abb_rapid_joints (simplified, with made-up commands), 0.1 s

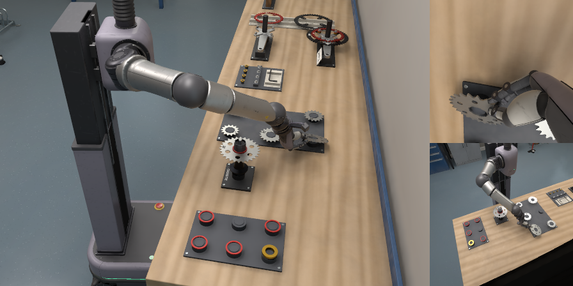R joints 109 47 44 87 -65 -25 168, 623 -174 40, 77 56 -32, -26 -18 -95, 0, tips 12 33 104, 22 40 104, 7 43 104, -8 35 48. Torso joints 776. Base. Camera 342 -1313 916, -1 79 -62, 100 1 0
MoveAbsJ [108.9,46.9,43.7,87.3,-65.1,-25.2,168.3], v10, fine, tool0;
g_MoveTo 0.0;
Set_thumb [12.1,33.0,103.9];
Set_index [21.9,40.1,104.3];
Set_middle [7.3,43.3,104.3];
Set_ring [-8.2,35.3,48.0];
Set_torso [776.3];
Set_base [0.0,0.0,0.0];

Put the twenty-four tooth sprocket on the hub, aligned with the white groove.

MoveAbsJ [102.1,64.7,60.2,88.5,-50.3,-32.8,133.0], v800, fine, tool0;
Set_thumb [17.1,58.0,90.9];
Set_index [16.9,33.1,100.3];
Set_middle [4.7,33.1,98.7];
Set_ring [-8.2,36.3,47.0];
Set_base [-0.2,-0.1,0.0];
